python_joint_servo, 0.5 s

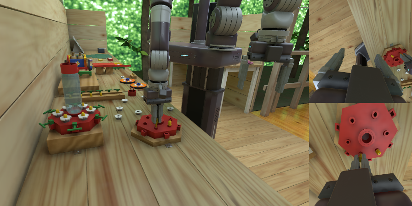R joints -46 56 23 74 0 27 159, 368 135 88, 0 0 -100, -92 40 0, 10. L joints 53 8 27 120 1 25 -19, 236 424 266, 1 0 -100, 57 -82 0, 94. Torso joints 831. Base. Camera 819 589 405, -64 -67 -37, -73 68 4
right.servo_j([-0.807, 0.972, 0.410, 1.297, 0.008, 0.463, 2.780])
right.gripper.move(0.010)
left.servo_j([0.930, 0.146, 0.466, 2.089, 0.010, 0.430, -0.331])
left.gripper.move(0.094)
torso.move(0.831)
base.move(0.000, 0.000, 0.000)

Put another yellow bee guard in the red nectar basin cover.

right.servo_j([-0.809, 1.030, 0.411, 1.257, 0.009, 0.444, 2.781])
right.gripper.move(0.000)
